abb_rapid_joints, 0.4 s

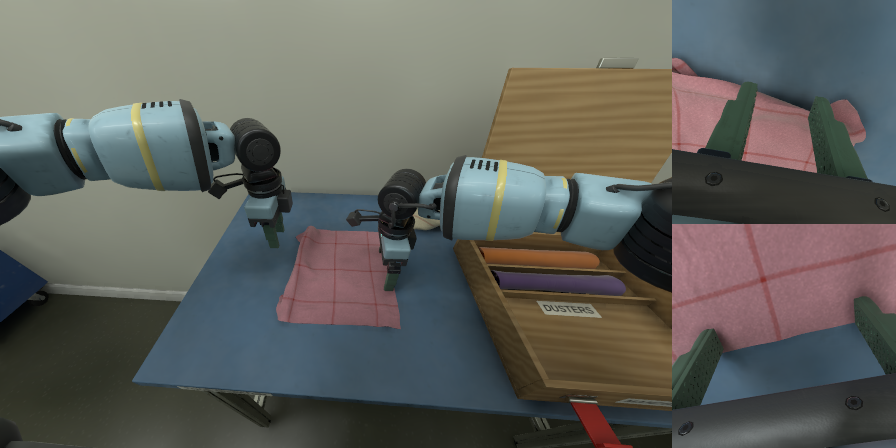R joints 125 20 -107 86 -83 76 -28, 548 -84 16, 0 -1 -100, 100 4 0, 100. L joints 135 32 -109 90 105 -80 -33, 556 172 91, -1 0 -100, 100 4 -1, 40. Torso joints 381. Base. Head 5 42. Camera 207 7 450, 74 6 -67, 9 -100 0
T_ROB_R: MoveAbsJ [125.0,19.7,-107.1,85.6,-83.2,76.1,-28.1], vmax, fine, tool0;
T_ROB_R: g_MoveTo 99.7;
T_ROB_L: MoveAbsJ [135.2,31.8,-109.1,89.8,104.5,-80.1,-33.3], vmax, fine, tool0;
T_ROB_L: g_MoveTo 40.5;
Set_torso [380.7];
Set_base [0.0,0.0,0.0];
Set_head [4.9,41.9];

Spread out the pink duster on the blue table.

T_ROB_R: MoveAbsJ [124.1,19.5,-107.5,85.1,-83.7,75.4,-28.2], vmax, fine, tool0;
T_ROB_L: MoveAbsJ [134.9,31.6,-109.2,89.4,104.5,-80.0,-33.8], vmax, fine, tool0;
Set_torso [381.8];
Set_head [4.8,41.9];
